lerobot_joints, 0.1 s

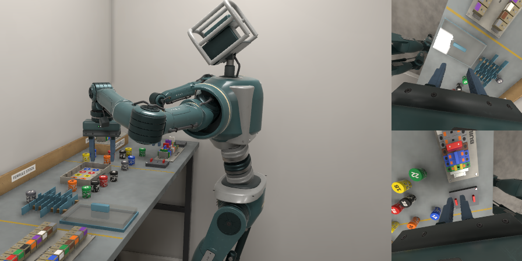R joints 95 52 -105 111 -91 78 -41, 425 -218 975, 0 0 -100, -99 -17 0, 17. L joints 125 87 -115 125 -82 98 -26, 327 371 1080, -1 0 -100, 90 43 -1, 50. Torso joints 459. Base. Camera -358 1384 1457, 34 -91 -23, -93 -35 4
{"right_j1.pos": 94.8, "right_j2.pos": 51.7, "right_j3.pos": -105.5, "right_j4.pos": 110.9, "right_j5.pos": -91.2, "right_j6.pos": 77.8, "right_j7.pos": -40.8, "right_grip.pos": 15, "left_j1.pos": 125.0, "left_j2.pos": 87.0, "left_j3.pos": -114.7, "left_j4.pos": 125.0, "left_j5.pos": -82.4, "left_j6.pos": 98.0, "left_j7.pos": -26.3, "left_grip.pos": 45, "t1.pos": 458.7, "forward.pos": 0.0, "left.pos": 0.0, "turn_left.pos": 0.0}

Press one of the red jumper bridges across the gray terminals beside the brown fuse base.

{"right_j1.pos": 93.5, "right_j2.pos": 45.8, "right_j3.pos": -106.4, "right_j4.pos": 109.6, "right_j5.pos": -92.1, "right_j6.pos": 75.4, "right_j7.pos": -35.5, "right_grip.pos": 15, "left_j1.pos": 124.8, "left_j2.pos": 87.0, "left_j3.pos": -114.9, "left_j4.pos": 125.2, "left_j5.pos": -82.7, "left_j6.pos": 97.7, "left_j7.pos": -26.2, "left_grip.pos": 45, "t1.pos": 461.3, "forward.pos": -0.1, "left.pos": -0.1, "turn_left.pos": 0.0}
